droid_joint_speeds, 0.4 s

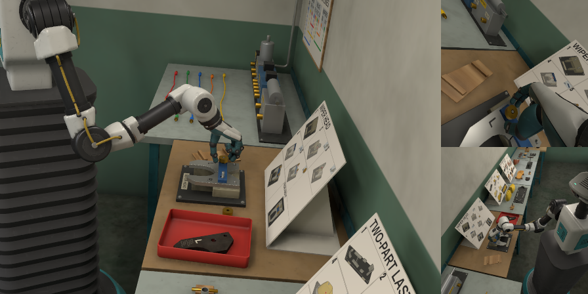R joints 8 18 108 16 -78 5, 479 -314 81, 0 -1 -100, 100 2 0, 38, tips 16 20 124, 24 73 126, 6 73 126, -10 40 65, -21 39 59. Torso joints 435. Base. Camera -197 -1526 764, 43 80 -42, 89 -44 9

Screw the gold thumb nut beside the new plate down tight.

[0.39, 0.42, -0.52, 1.58, -0.39, -1.97, 0.66, -0.002, 0.010, 0.000, 0.000, -0.012, 0.000, 0.000, -0.012, 0.000, 0.000, 0.000, 0.000, 0.000, 0.000, 0.000, 0.000, 0.000, 0.000, 0.000]
